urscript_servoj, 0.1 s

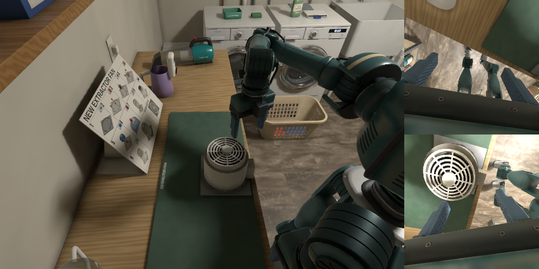R joints 97 61 -76 124 -76 104 143, 357 -237 233, 1 0 -100, -98 -20 -1, 80. L joints 115 41 -99 100 -70 94 -122, 449 172 261, 0 0 -100, 0 -100 0, 110. Torso joints 462. Base. Camera 605 225 709, -17 -69 -70, -97 25 -2
servoj([1.6943, 1.0688, -1.3329, 2.1635, -1.3315, 1.8130, 2.4964]) # right
rq_move(69) # right
servoj([2.0147, 0.7086, -1.7339, 1.7382, -1.2195, 1.6433, -2.1249]) # left
rq_move(0) # left
set_torso([0.462])
set_base([0.000, 0.000, 0.0000])

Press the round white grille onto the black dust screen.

servoj([1.7317, 1.0733, -1.2995, 2.2109, -1.2557, 1.8443, 2.5576]) # right
set_base([0.000, 0.000, -0.0001])
